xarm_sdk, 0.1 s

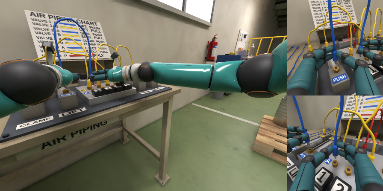R 711 -51 106, 65 75 -12, 76 -65 3, 8, tips 0 -13 144, 12 11 146, -12 13 146. L 664 48 130, 100 -2 -9, -4 -99 -17, 6, tips 0 11 144, 12 -12 147, -12 -14 147. Base. Head -25 20. Camera 186 -39 196, 85 -40 -34, -42 -91 0
right.set_servo_cartesian([711.3, -50.7, 106.3, 164.1, -83.1, 65.4])
right.set_gripper_position(54)
right.move_thumb(0.0, -12.8, 144.5)
right.move_index(11.5, 11.3, 146.4)
right.move_middle(-11.5, 13.4, 146.0)
left.set_servo_cartesian([664.5, 48.3, 129.5, -119.3, -79.0, -62.5])
left.set_gripper_position(44)
left.move_thumb(0.0, 10.9, 143.8)
left.move_index(11.5, -11.8, 146.6)
left.move_middle(-11.5, -13.5, 147.1)
base.move(0.0, 0.0, 0.0)
head.move(-24.9, 19.9)

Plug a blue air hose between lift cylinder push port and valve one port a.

right.set_servo_cartesian([711.2, -49.6, 102.8, 164.0, -83.1, 65.5])
right.set_gripper_position(0)
right.move_thumb(0.0, 6.2, 135.4)
right.move_index(11.5, -4.9, 139.4)
right.move_middle(-11.5, -1.6, 139.9)
left.set_servo_cartesian([664.5, 48.3, 126.5, -120.0, -78.8, -61.8])
left.set_gripper_position(0)
left.move_thumb(0.0, -6.4, 134.7)
left.move_index(11.5, 4.6, 138.6)
left.move_middle(-11.5, 4.6, 139.0)
base.move(0.3, 0.0, 0.0)
